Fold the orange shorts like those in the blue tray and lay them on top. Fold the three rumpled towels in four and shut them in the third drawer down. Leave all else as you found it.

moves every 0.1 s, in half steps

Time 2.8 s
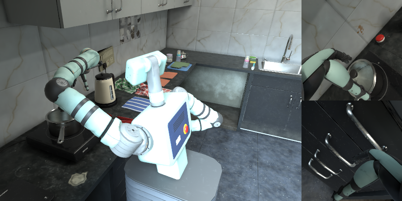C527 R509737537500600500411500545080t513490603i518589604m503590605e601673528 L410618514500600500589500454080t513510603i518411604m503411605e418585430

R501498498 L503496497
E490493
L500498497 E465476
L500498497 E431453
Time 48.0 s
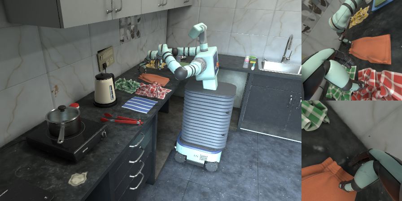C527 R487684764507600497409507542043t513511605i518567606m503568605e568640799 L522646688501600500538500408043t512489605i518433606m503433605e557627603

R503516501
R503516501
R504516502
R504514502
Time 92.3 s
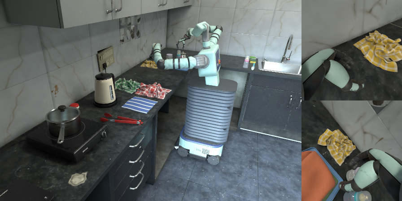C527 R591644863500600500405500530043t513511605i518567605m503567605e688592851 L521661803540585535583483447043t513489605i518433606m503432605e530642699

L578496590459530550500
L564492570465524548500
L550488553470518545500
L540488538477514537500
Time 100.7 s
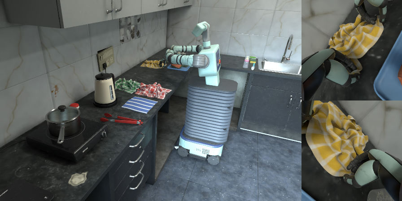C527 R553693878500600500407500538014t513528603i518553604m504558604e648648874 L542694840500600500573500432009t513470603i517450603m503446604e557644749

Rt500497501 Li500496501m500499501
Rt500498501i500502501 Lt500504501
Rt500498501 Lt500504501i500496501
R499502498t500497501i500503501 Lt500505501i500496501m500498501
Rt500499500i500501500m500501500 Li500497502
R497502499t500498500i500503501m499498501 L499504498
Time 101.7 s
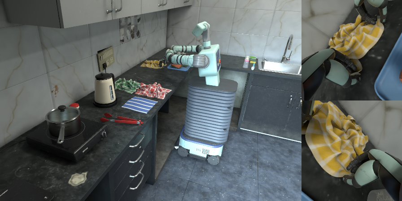C527 R552694878500600500407500538010t513530603i518551604m504554604e648649874 L542694841500600500573500432009t513470603i518450603m504447604e558644750

Rt502521491i499487495m500494498 Lt503477490i499512496m500507498
R501502497i499488495 L501502497
R501500497t504517492i499487495m500496499 L501502497t503481490i500512495m500505498
R499500498t504518491i499486495m500495499 Li500513495m500504499
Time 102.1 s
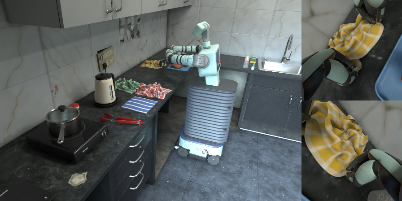C527 R552694878500600500407500538000t511537601i517548603m504551603e648649874 L541694841500600500573500432000t512463601i517452603m503452602e558644750

Rt505519490i499485494 L499502498t504480490i500514495m500505499
R497502499t505520490i500484493m500494498
Rt506521490 L500504500t504480489i498513494m501505498
Lt503479489i497514494m501506498
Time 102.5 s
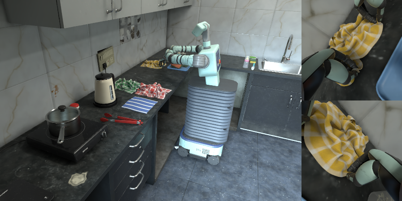C527 R551694878500600500407500538000t509536601i514548604m503550603e647649874 L541694841500600500574500432000t513462601i520454603m503454603e559644750

Rm501494497 L500504500
R498502501t507521489i503483493
Lt503479489m500507497
Li493510495
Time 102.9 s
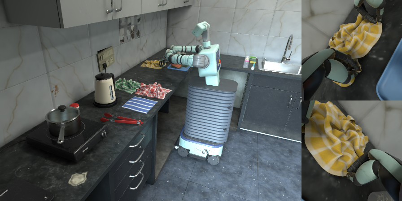C527 R551694878500600500407500538000t509537601i514547604m504550603e647649874 L541694841500600500573500432000t513461601i523457603m504454603e559644751

Rm500493498
Rt507522489 L501502497t504479488i495512494
Rm500493497 Li499514493
Ri503482493m500493497
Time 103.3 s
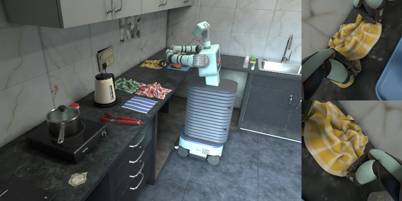C527 R551694879500600500407500538000t509536602i514547604m504549604e647649874 L541694842500600500573500432000t509461601i517456603m503453604e559644751

Ri503482492 Li499514493
R502504499t507523488m500492497 Li496511494m501509496
hold
Li498512494
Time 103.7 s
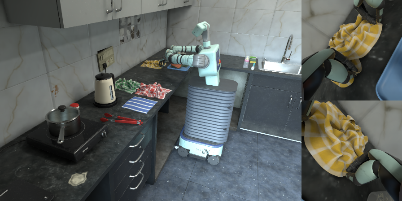C527 R551693879500600500407500538000t510536602i516547604m504549604e647649874 L541694842500600500573500432000t508460601i516457603m503452604e559644751

Ri500482491m500492496 Li500513494
hold
Rt506524487 Li499512494
Li497510494
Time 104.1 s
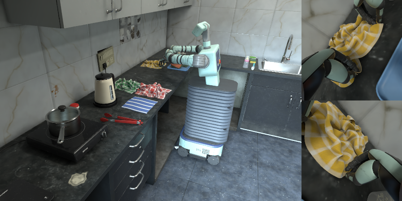C527 R551693879500600500407500538000t511536602i519546604m504549604e647649874 L541694842500600500573500432000t509460601i519459603m504452604e559644751

Li498511494
Ri497483492 Lt508479489
Li497510495
hold
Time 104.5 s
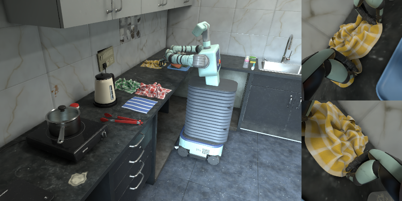C527 R551693878500600500407500538000t510536602i517546605m504549604e647649874 L541694841500600500573500432000t508460601i517459603m504452604e559644751

Ri499482491 Li499511494
Lt509478488
hold
hold
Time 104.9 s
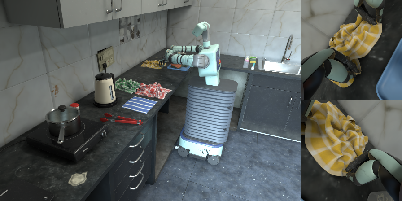C527 R551693879500600500407500538000t510536602i518546605m504549604e647649874 L541694841500600500573500432000t508460601i519461602m504451604e559644751

hold
hold
R502488499 L497486492e491488497
R502470499 L494468487e482474491
R501456497 L492456481m500511495e478470486
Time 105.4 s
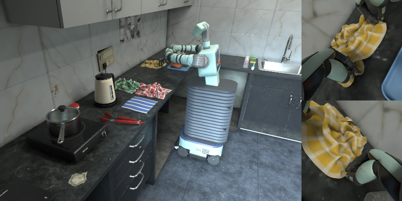C527 R551690879500600500407500538000t510536602i518546605m504549604e647648874 L540690840500600500573500432000t508460601i519461602m504451605e556641749

R503452493 L493452476
R503452493 L491454472
R501454494 L490454471
R500454493500498500500 L486454468500504500500
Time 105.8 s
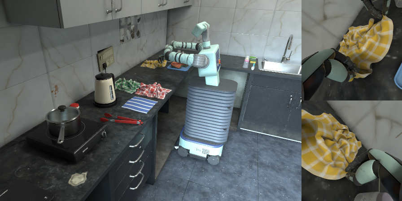C527 R551680878500600500407500538000t510536602i518546605m504549604e647643875 L537680835500600500573500432000t508460601i519461602m504451605e550636744

R498452487500496500500 L483452464500506500500
R495448479500496500500 L481450455499508498500
R494446473500496500500 L480448449499510498500
R493446468500496500500 L477446445500508500500
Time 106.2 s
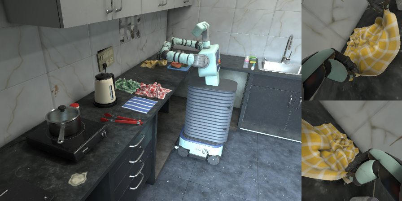C527 R550669874500600500406500535000t510536602i518546605m504549604e645638875 L532669825500600500569501427000t508460601i519461602m504451605e542631734

R493448464500496500500 L475448442500508500500
R493450461499496498500 L476450439497510499500
R492450460499494498500 L476450439497508499500
R492452460 L477452441499508498500
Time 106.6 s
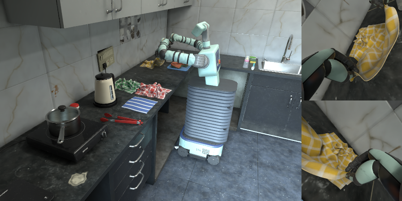C527 R548658865501600500405501531000t510536602i518546605m504549604e640634875 L527658812499600500564500423000t508460601i519461602m504451605e536626722

R492456460498496501500 L478456442499508498500
R493460461 L480460446499508498500
R495462460500496500500 L481462447500508500500
R495462460500496500500 L482462449500506500500
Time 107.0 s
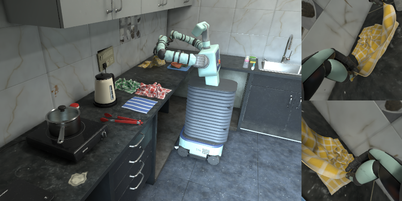C527 R546650857500600500404500529000t510536602i518546605m504549604e635631874 L522650801499600500559501419000t508459601i519461602m503451605e532623710

R494462458500496500500 L484464448499506498500e492500460
R495464457500496500500 L487464446499506498500
R496466455 L487466446500506500500
R496466452500496500500 L489466447500506500500
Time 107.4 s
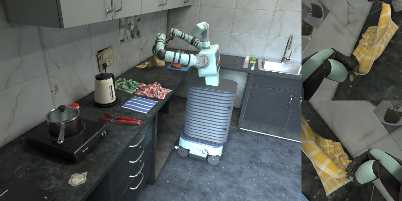C527 R544643848500600500404500527000t510536602i518546605m504549604e630627872 L518642789499600500555501417000t508459601i519461602m503451605e530622700

R498468451 L490468446499506498500
R496468452500496500500 L493468447500506500500
R496470452 L493470447498506501500
R497472449500498500500 L493472447497506499500
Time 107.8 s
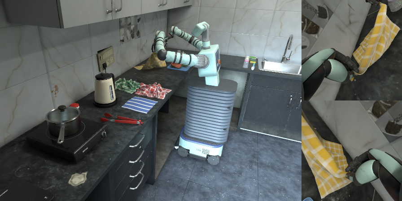C527 R543636837501600500403501524000t510536602i518546605m504549604e624622870 L516636778499600500551500414000t508459601i519461602m503451605e530619690

R498472448500496500500 L495474446499508498500
R499474445 L495476446500508500500
R498478448500496500500 L495478450500506500500
R499486467 L499484470
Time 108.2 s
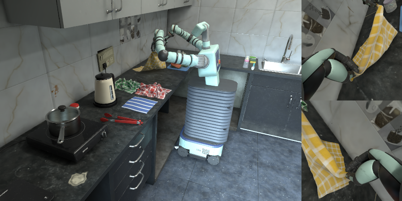C527 R542632826501600500402501522000t510536602i518546605m504549604e617618866 L515631767500600500547500412000t508459601i519461602m503451605e532618680

hold
hold
L504498502
hold
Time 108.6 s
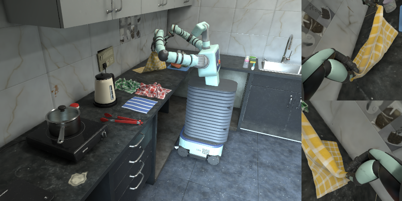C527 R542632826501600500402501521000t510536602i518546605m504549604e617617866 L515631767500600500547500411000t508459601i519461602m503451605e532618679

hold
hold
hold
hold
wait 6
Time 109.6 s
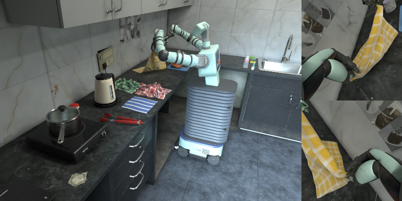C527 R542632826501600500402501521000t510536602i518546605m504549604e617617866 L515631767500600500547500412000t508459601i519461602m503451605e532618679

R511490488 L510490486500502500500
R520484477501498502500 L520484472
R525480473501496502500 L524480467500502500500
R527480472 L524480467500504500500
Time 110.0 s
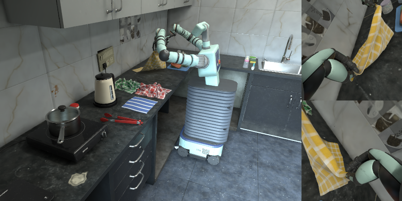C527 R546629821500600500402500520000t510536602i518546605m504549604e617615865 L518629761499600500545500411000t508459601i519461602m503451605e533616674

R524480474500498500500e495494496 L523482470500504500500
R521482474500496500500e495494496 L521484471499504498500
R523484473e497488495 L520482469
R524482474500496500500 L522482468500504500500
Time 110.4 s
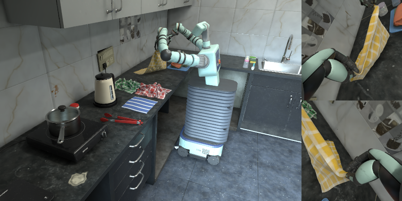C527 R551626815500600500402499518000t510536602i518546605m504549604e617612864 L523625754500600500543500410000t508459601i519461602m503451605e536614668

R524480474 L523482470
R525480473500498500500 L523482470500504500500
R524482474500496500500 L522482468
R524484474 L520482469499502498500
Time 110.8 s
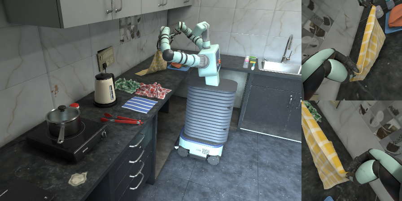C527 R555622810499600501401499515000t510536602i518546605m504549604e618607863 L527622747499600500540500409000t508459601i519461602m503451605e539612661

R524482474500496500500 L521482471499504498500
R522482475 L523484473
R514488485 L515488483500502500500
hold
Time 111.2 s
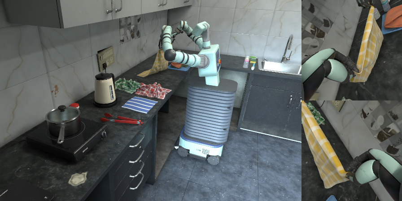C527 R559620805499600501401499513000t510536602i518546605m504549604e618603862 L531620743499600500539500408000t508459601i519461602m503451605e542610656

hold
hold
hold
hold
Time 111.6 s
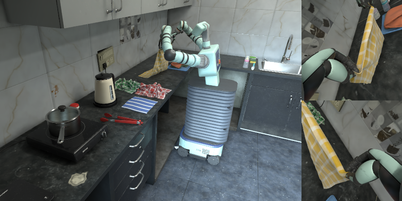C527 R559620806499600501401499513000t510536602i518546605m504549604e618603862 L530620743500600500539500408000t508459601i519461602m503451605e542610657

R506496498 L504496499
R506498501
R504498502
L503498501
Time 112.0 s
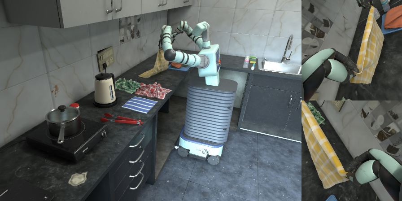C527 R559620806499600501401499513000t510536602i518546605m504549604e618603862 L531620743500600500539500408000t508459601i519461602m503451605e542610657

hold
hold
hold
hold
R504490499e506488498 L504488499
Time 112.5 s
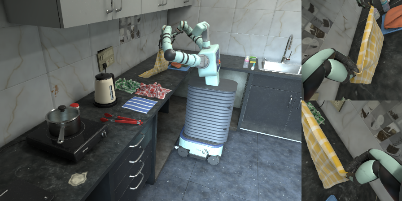C527 R559620806499600501401499514000t510536602i518546605m504549604e618603862 L531620743500600500539500408000t508459601i519461602m503451605e542610657

R506474498e519464497 L506474498e506478501
R508460497e527444494 L508460497501500502500e512460497
R508450497499500503500e529436493 L508450497e517448496
R508442497e527434489 L506444498e514444500
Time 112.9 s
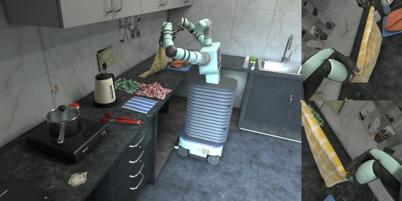C527 R560612805499600501401498514000t510536602i518546605m504549604e624591861 L532611743499600501538501408000t508459601i519461602m503451605e545602656

R504446499e519442489 L502446499e512448504
R498454501e513450491 L498454501e509454503
R498458501e513452491 L498458501e509456503
R501462502e513456494 L500462500e510460500
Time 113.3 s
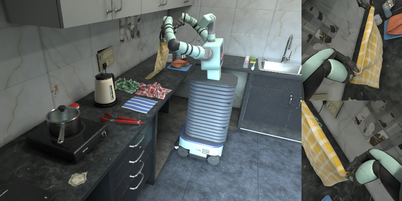C527 R560601805499600500401499513000t510536602i518546605m504549604e628578858 L532601743499600500538501408000t508459601i519461602m503451605e548590656

R503460501e510458493 L502460499e508460502
R503458501e509456492 L503458501e508458502
R503460501e507458493 L503460501e507460503
R500460500500500500500e507456493 L500460500e507458503
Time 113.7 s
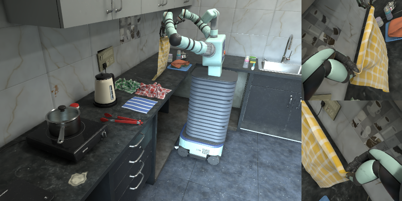C527 R560592805498600501401498514000t510536602i518546605m504549604e631569857 L532592743499600500538501408000t508459601i519461602m503451605e550581656

R498464501e507454493 L498464501e508458502
R498474501e507462496 L500474500499500498500e506466501
R500488500500500500500e503480498 L500488500e501484502
R501498502e499496498
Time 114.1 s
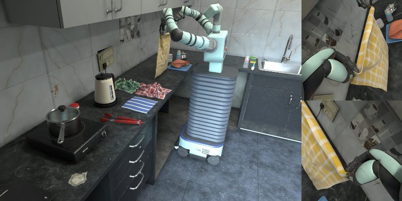C527 R559587806499600500401499513000t510536602i518546605m504549604e633560856 L531587743500600500538500408000t508459601i519461602m503451605e551573656

hold
R501494502500500500500
hold
hold
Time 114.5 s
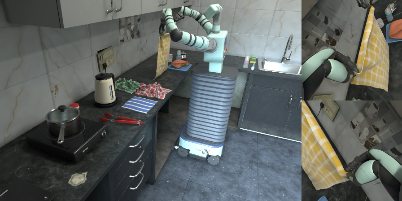C527 R559588806500600500401499513000t510536602i518546605m504549604e633560856 L530587743500600500538500408000t508459601i519461602m503451605e551574656

hold
hold
hold
hold
